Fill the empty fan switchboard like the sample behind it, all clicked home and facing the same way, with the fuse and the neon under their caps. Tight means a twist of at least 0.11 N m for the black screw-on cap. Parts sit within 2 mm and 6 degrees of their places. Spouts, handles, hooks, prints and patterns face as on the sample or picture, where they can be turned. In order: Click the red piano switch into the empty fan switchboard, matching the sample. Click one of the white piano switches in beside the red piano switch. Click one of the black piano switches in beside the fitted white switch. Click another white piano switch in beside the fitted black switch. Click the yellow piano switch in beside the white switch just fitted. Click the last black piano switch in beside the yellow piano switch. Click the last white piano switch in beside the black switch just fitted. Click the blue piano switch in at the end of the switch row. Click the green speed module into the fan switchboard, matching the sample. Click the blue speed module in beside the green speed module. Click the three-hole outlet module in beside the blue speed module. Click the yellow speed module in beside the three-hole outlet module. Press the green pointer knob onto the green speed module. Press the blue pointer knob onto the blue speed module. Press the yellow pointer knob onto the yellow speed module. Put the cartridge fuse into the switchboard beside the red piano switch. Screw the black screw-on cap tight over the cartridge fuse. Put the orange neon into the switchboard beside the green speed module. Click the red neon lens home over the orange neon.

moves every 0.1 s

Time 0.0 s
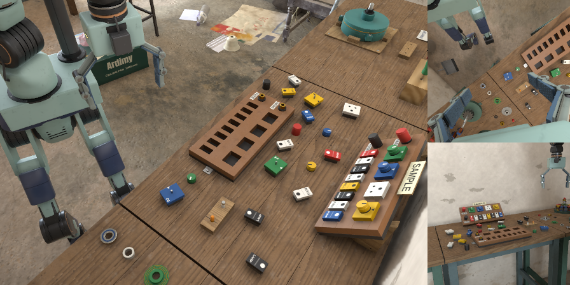C547 R455615389500600500587500550138e384530439

hold
B500501501
B501504503
B502508506
B504512509
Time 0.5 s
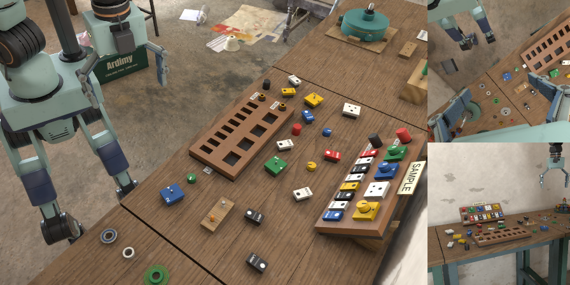C547 R457615390501600500586500550138e386530439

B505516511
B506520514
B506524517
B507527519
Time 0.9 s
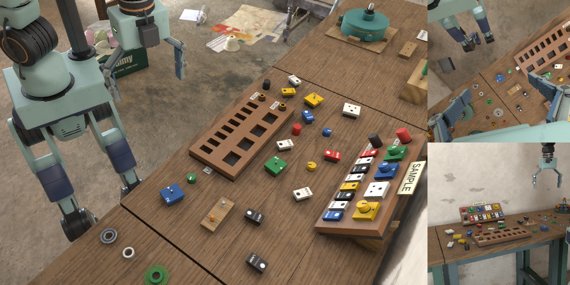C547 R468615396501600500584500554138e395530442

B508530521
B508532523
B509534525
B509535526
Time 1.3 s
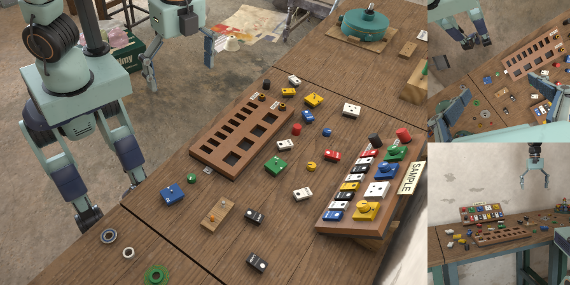C547 R486615407500600500580500560138e409530448

B510537527
B510539528
B510539528
B510538527
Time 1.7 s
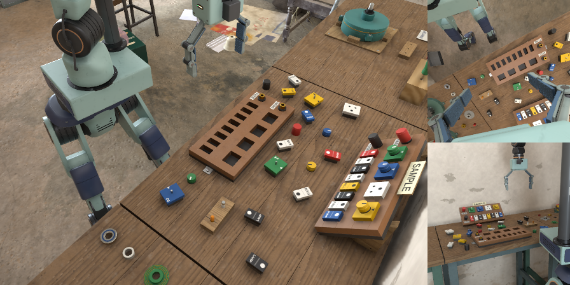C547 R506615422500600500575500566138e426530456

B510537527
B510538527
B509536526
B508534524
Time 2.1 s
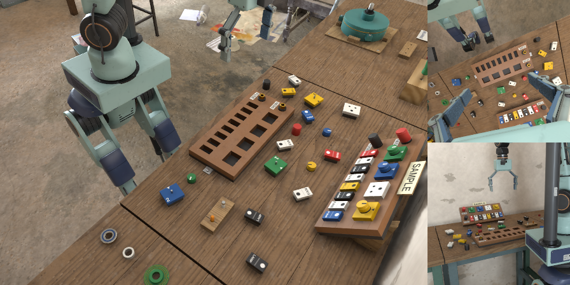C547 R524615438500600500570500572138e441530465

B508532523
B508529521
B507526519
B506523517
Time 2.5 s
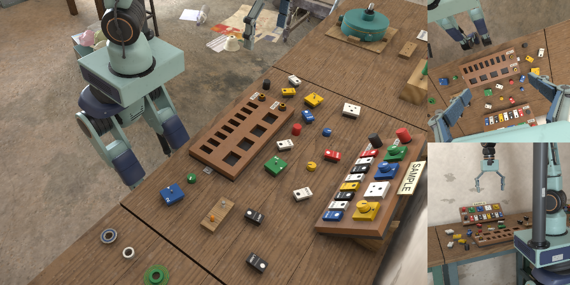C547 R537615452500600500565500576138e453530474

B506520515
B505516512
B503512509
B502508506
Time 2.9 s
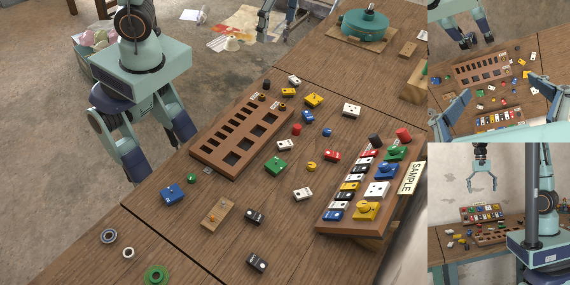C547 R544615460500600500562500579138e460530479

B501504503
hold
hold
hold
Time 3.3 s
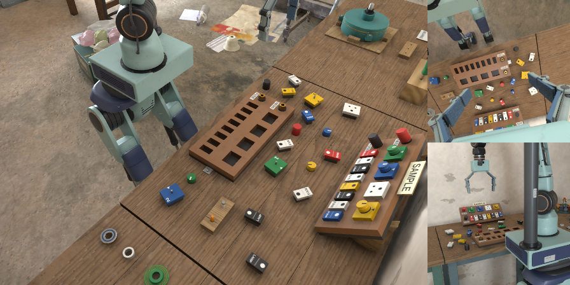C547 R545615461501600500561500579138e461530480

hold
R505503494500504500460
R512507486500510500460
R524514474500519501460
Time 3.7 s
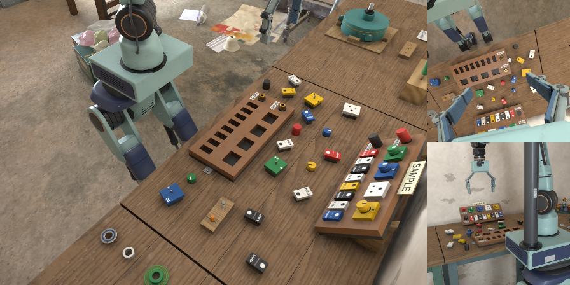C547 R547617458501600500567500574127e464530479

R533521465500527500460
R539529458500531500460
R541535455500533500461
R541543454500534499500
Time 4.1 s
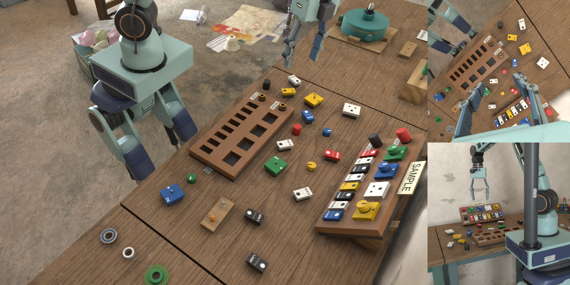C547 R563628441499600500592501539070e486538475

R541550454499534499500
R541552454499534499500
R542554454499534499500
R538553458499531499500
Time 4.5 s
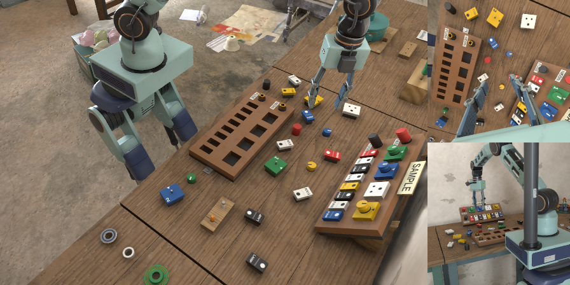C547 R580650421499600501599501489060e509557466

R533551464499527498500
R523546475499518498500
R512539487499510498500
R506530496
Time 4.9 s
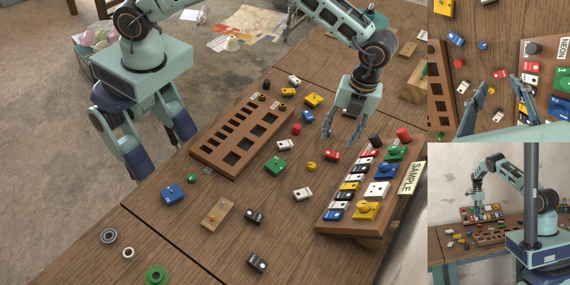C547 R590670410499600500592501461060e521575457

R502523499
R500516500
R500510500
R500504500500500500500
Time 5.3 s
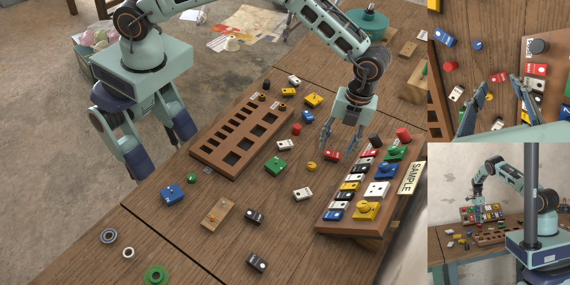C547 R591677410500600500592500461060e523578457

hold
R500500500
hold
hold
R501504501500498500500
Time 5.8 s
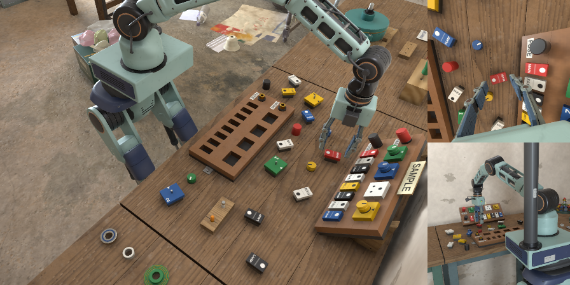C547 R591678410500600500592500461060e523578457

R501509502500497500500
R501512502500497500500
R501512501
R501508500
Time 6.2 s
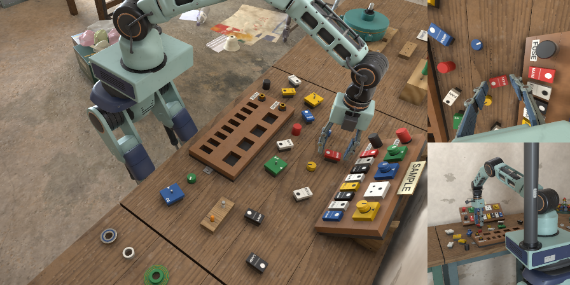C547 R591683410500600500593500464060e524580457

R500505500
R500502500
hold
R500500500500500500474
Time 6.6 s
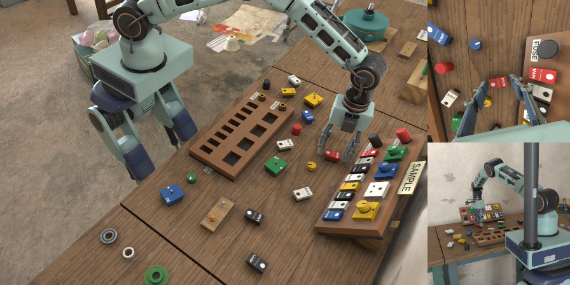C547 R591684410500600500593500464060e524581456

hold
R500500500
hold
hold
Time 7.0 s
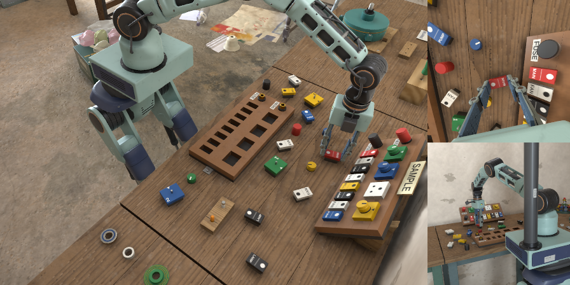C547 R591684410500600500593500464045e524581456

hold
hold
hold
R495489504500493500500
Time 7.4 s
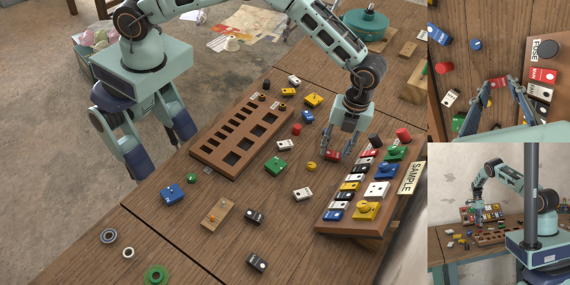C547 R591683410500600500594500465044e524581456

R489478510500484500500
R481472519500472500500
R473476526500460500500
R468486530500453500500
